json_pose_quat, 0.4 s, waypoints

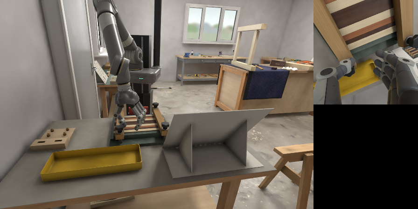R 572 156 962, 0 16 -99, 4 99 16, 55, tips 0 -43 176, 30 35 178, 0 35 178, -30 35 178. Base. Camera 1248 400 1353, -91 -16 -37, -19 98 3
{"arm": {"position": [0.572, 0.156, 0.962], "rotation": [0.000, 0.019, 0.997, 0.079], "gripper": 0.055, "thumb": [0.000, -0.043, 0.176], "index": [0.030, 0.035, 0.178], "middle": [0.000, 0.035, 0.178], "ring": [-0.030, 0.035, 0.178]}, "base": [0.000, 0.000, 0.000]}

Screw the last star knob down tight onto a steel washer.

{"arm": {"position": [0.615, 0.162, 0.962], "rotation": [-0.003, -0.057, 0.995, 0.080], "gripper": 0.048, "thumb": [0.000, -0.037, 0.176]}}
